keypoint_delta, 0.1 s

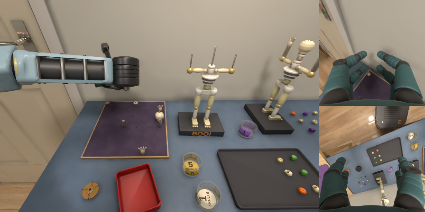R 375 105 127, 0 100 0, -94 0 34, 112, tips 19 -66 131, 19 66 131, -19 66 131, -19 -66 131. L -198 256 518, -52 41 75, 82 0 58, 22, tips 19 19 131, 19 -19 131, -19 -19 131, -19 19 131. Base. Head 20 37. Camera 403, 0 61 80, 100 0 0

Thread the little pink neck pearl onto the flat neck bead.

Ri500500500m500500500r500500500 L479561514502500501495499495t500500500i500500500m500500500r500500500 B500500500
